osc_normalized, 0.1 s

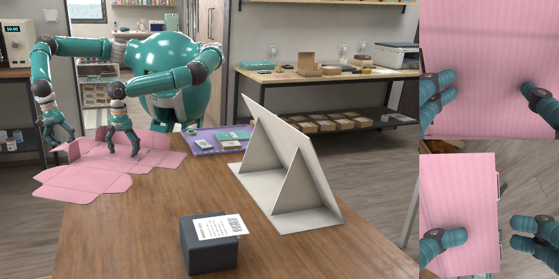R 546 -284 4, 2 25 -97, -6 -96 -25, 42, tips 0 -30 129, 12 29 131, -12 29 131. L 582 -5 19, 1 1 -100, -5 -100 -1, 72, tips 0 45 145, 12 -45 146, -12 -45 147. Base. Camera 1648 544 545, -91 -18 -38, -20 98 2

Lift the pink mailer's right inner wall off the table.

[0.002, 0.026, -0.006, 0.000, 0.000, 0.000, 0.33, 0.000, 0.000, 0.000, 0.000, 0.000, 0.000, 0.000, 0.000, 0.000, 0.000, 0.000, 0.000, 0.000, 0.000, 0.000, -0.18, 0.000, 0.000, 0.000, 0.000, 0.000, 0.000, 0.000, 0.000, 0.000, 0.000, 0.000, 0.000]
